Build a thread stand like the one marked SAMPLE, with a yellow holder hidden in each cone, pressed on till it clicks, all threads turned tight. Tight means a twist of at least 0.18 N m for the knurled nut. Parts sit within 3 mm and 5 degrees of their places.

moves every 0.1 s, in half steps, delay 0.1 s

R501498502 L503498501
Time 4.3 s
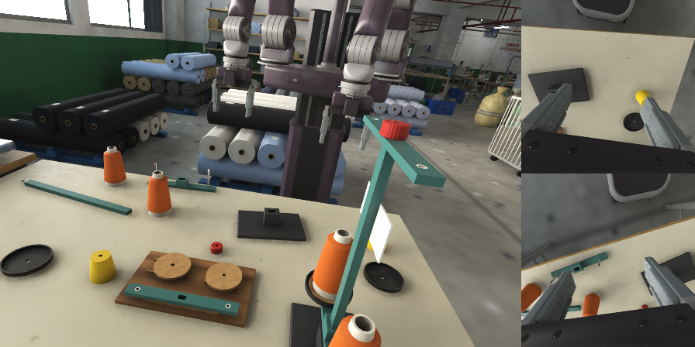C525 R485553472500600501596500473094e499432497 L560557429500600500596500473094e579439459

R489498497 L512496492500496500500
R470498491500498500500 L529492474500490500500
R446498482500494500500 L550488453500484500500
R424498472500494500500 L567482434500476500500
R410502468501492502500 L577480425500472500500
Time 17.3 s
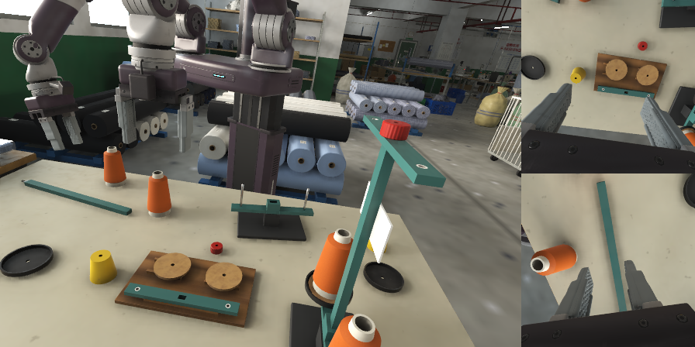C525 R382576430525597493468501405044e395471475 L457547371500600500598500482094e482444420

R496524501
R500550500
R501578497
R501596496498500501500
R499604496
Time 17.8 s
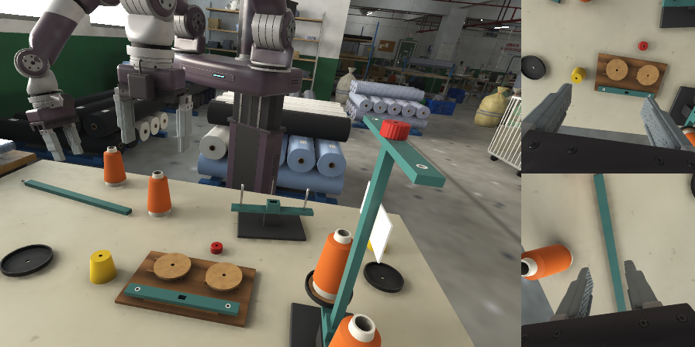C525 R382586430526596493468502405044e394480473 L457547371500600500598500482094e482445420

R499600498
R500582500
R501566502
R500544500
R500526500
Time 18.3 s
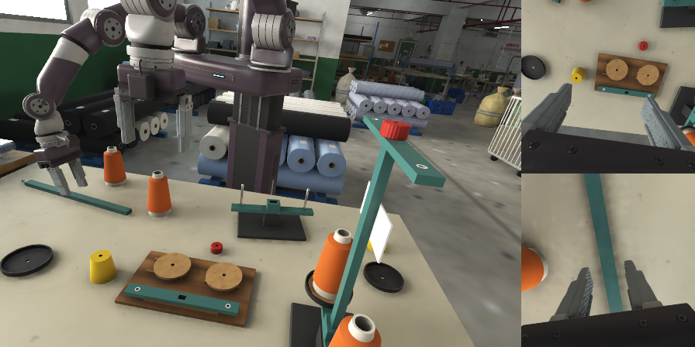C525 R382610429526596493468502405044e394504473 L457547371500600500598500482094e482445420

R501512502
hold
hold
hold
hold
R501498502498500501460
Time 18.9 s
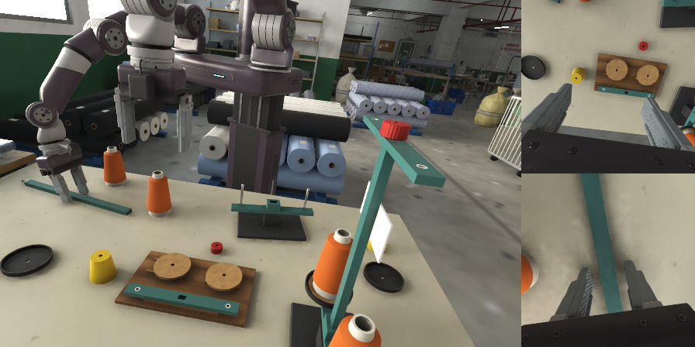C525 R382614429525596493468501405044e394508473 L457547371500600500598500482094e482445420

R501498502498500501460
R501498502500500500467
hold
R501486502
R501462502
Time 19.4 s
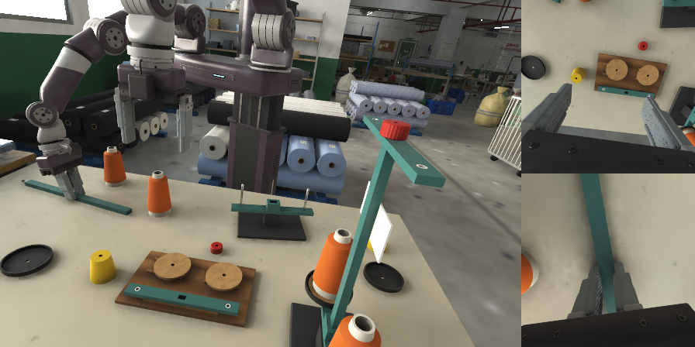C525 R382614429525596492468501405019e394508473 L457547371500600500598500482094e482445420

R501430502499498504500
R503402503502494508500
R508394506504488513500
R511406509504482520500
R514418510503480524500
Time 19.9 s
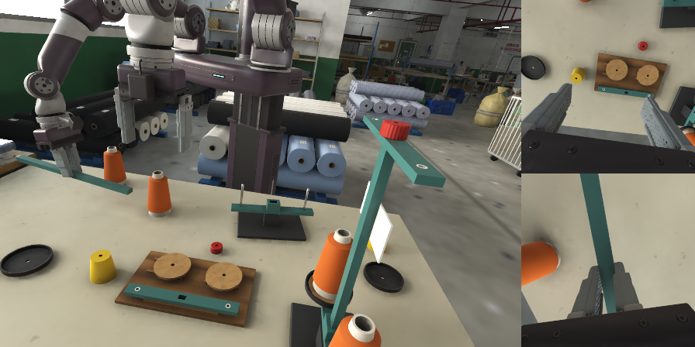C525 R382594430517598494474499403020e395487472 L457547371500600500598500482094e482445420

R514420510502478527500
R513420508496476527500
R514420506488476523500
R516420505483478518500
R518424505480478517500
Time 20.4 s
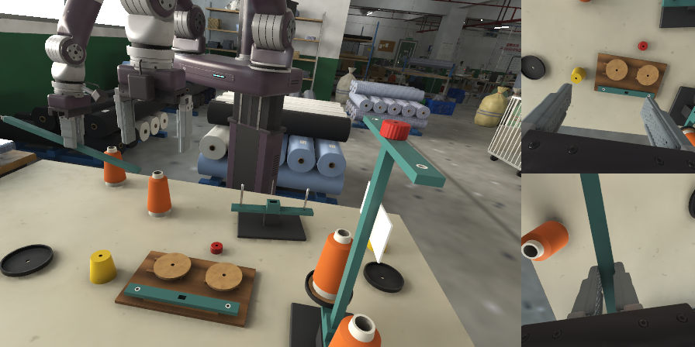C525 R385574431496599490495490401020e406463474 L457547371500600500598500482094e482445420

R518426503478478516500
R515426501478478516500
R515426501478480516500
R515426501478480516500
R518426503478480517500
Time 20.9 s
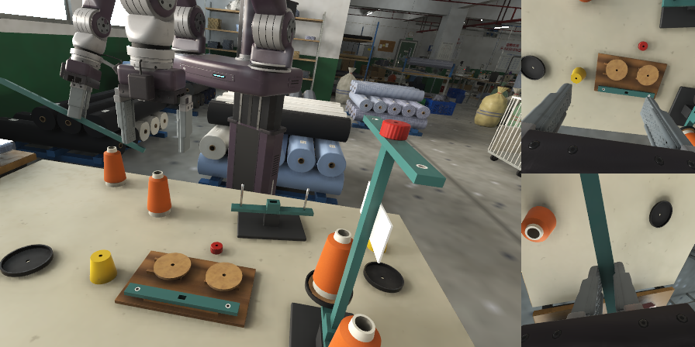C525 R390555432485594468518471406020e414444485 L457547371500600500598500482094e482445420

R520424502478480517500e527450544 Le499504498
R521426502479480519500e527456544
R523426499479478521500e529460545
R527426500479478521500e530466547
R529426499479478519500e528470548
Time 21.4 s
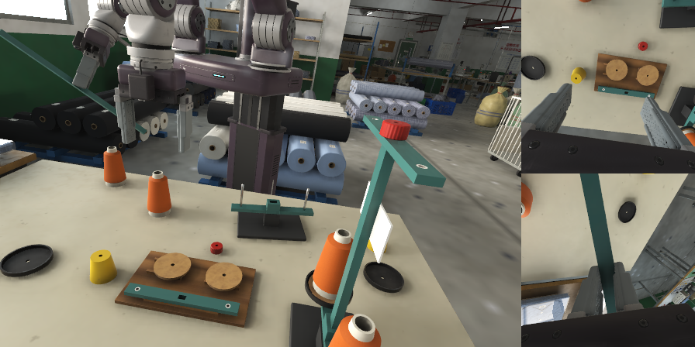C525 R394536432478582447542459419020e421432498 L457547371500600500598500482094e482445420

R527428500481478521500e526472548
R523428501482480523500e523476547
R519434500483482524500e521478539
R513446502484484528500e516482522 Le499502498
R510466499486486530500e509494503
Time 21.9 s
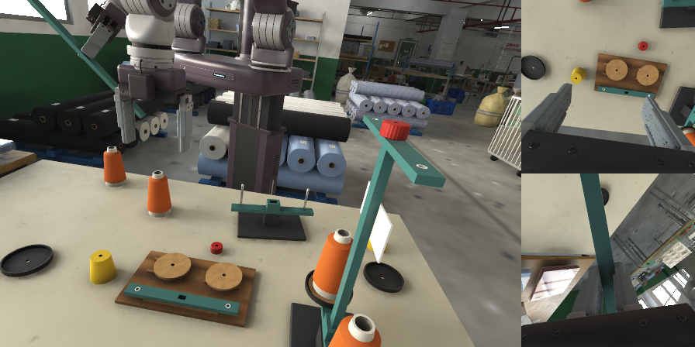C525 R400518431473566430565458436020e428424511 L457547371500600500598500482094e481445420

R513490494489486531500e506508486
R519510488489486531500e502522468
R531522484490482528500e502530455
R536528480490480526500
R538530480490480526500
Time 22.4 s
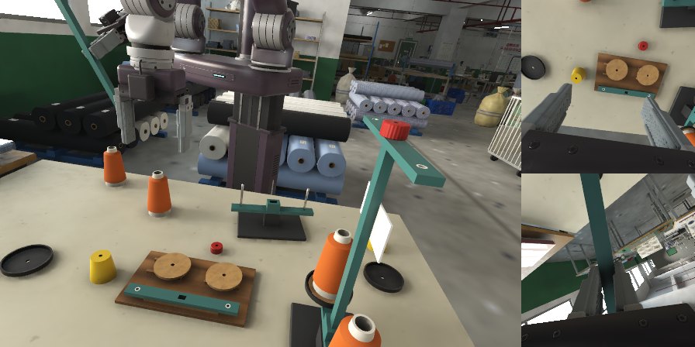C525 R405519428468549419583473451020e430427506 L457547371500600500598500482094e482445420

R538530482490480526500
R538530482489478525500
R538530482489478525500
R536530482489480525500
R531524486490484522500
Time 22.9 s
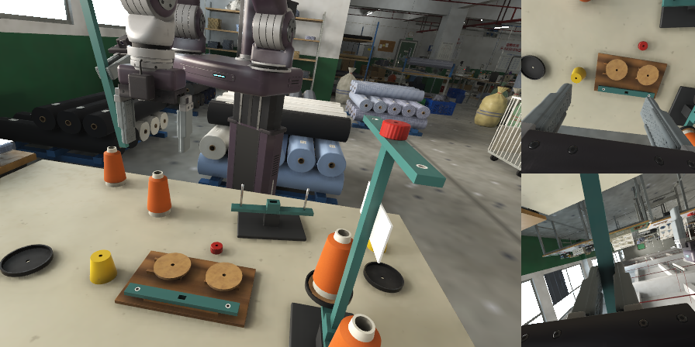C525 R415527422474533409595492469020e432439492 L457547371500600500598500482094e482445420

R525518492492488515500
R516510497496492508500
hold
hold
hold
hold
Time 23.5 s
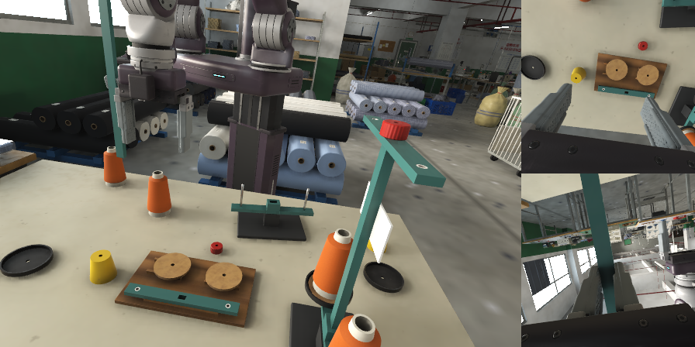C525 R419531420478527406597500477020e433447486 L457547371500600500598500482094e482445420

hold
R499496503
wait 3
B498502501
B493509506
B486519513
